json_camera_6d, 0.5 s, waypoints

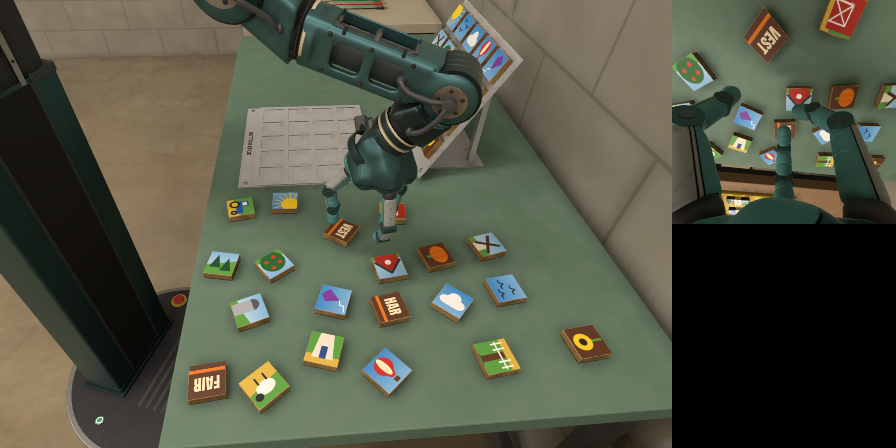R 59 0 658, -1 72 69, 96 20 -19, 53, tips 0 -64 153, 17 10 153, -17 10 153. Base. Camera 1378, 1 -72 -69
{"arm": {"position": [0.059, 0.000, 0.658], "rotation": [0.271, -0.665, 0.696, 0.963, 0.197, -0.186], "gripper": 0.053, "thumb": [0.000, -0.064, 0.153], "index": [0.017, 0.010, 0.153], "middle": [-0.017, 0.010, 0.153]}, "base": [0.000, 0.000, 0.000]}

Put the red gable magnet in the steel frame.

{"arm": {"position": [0.083, 0.010, 0.682], "rotation": [-0.125, -0.707, 0.696, 0.983, -0.182, -0.008], "gripper": 0.052, "thumb": [0.000, -0.064, 0.153], "index": [0.017, 0.009, 0.153], "middle": [-0.017, 0.009, 0.153]}, "base": [0.000, 0.000, 0.000]}
